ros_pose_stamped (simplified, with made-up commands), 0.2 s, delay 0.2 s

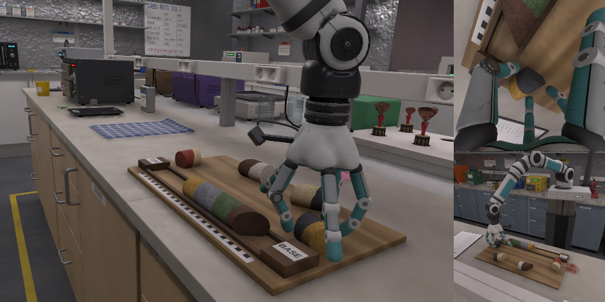R 575 -380 47, 0 0 -100, 89 -46 0, 65, tips 0 -41 147, 111 -36 131, 24 34 146, -24 32 146, -113 -37 129. Camera 138 -648 275, 66 70 -25, 73 -68 4
pose: {position: {x: 0.5748, y: -0.3802, z: 0.0465}, orientation: {x: -0.855, y: -0.518, z: 0.000, w: 0.001}}
gripper: {position: 0.0654}
thumb: {thumb_x: 0.0000, thumb_y: -0.0407, thumb_z: 0.1466}
index: {index_x: 0.1114, index_y: -0.0364, index_z: 0.1305}
middle: {middle_x: 0.0243, middle_y: 0.0335, middle_z: 0.1463}
ring: {ring_x: -0.0237, ring_y: 0.0323, ring_z: 0.1465}
little: {little_x: -0.1129, little_y: -0.0368, little_z: 0.1291}

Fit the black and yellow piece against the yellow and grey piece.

pose: {position: {x: 0.5748, y: -0.3798, z: 0.0372}, orientation: {x: -0.855, y: -0.518, z: -0.001, w: 0.000}}
gripper: {position: 0.0518}
thumb: {thumb_x: 0.0000, thumb_y: -0.0327, thumb_z: 0.1466}
index: {index_x: 0.1132, index_y: -0.0371, index_z: 0.1287}
middle: {middle_x: 0.0208, middle_y: 0.0279, middle_z: 0.1462}
ring: {ring_x: -0.0191, ring_y: 0.0261, ring_z: 0.1465}
little: {little_x: -0.1129, little_y: -0.0369, little_z: 0.1292}
